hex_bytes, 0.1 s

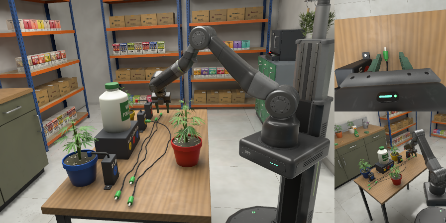R -52 477 1432, 4 94 34, 99 0 -12, 50. Base. Camera 513, -2 32 95, 100 5 0

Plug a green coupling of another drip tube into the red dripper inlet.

7EA7FF8548008008008B4800800800
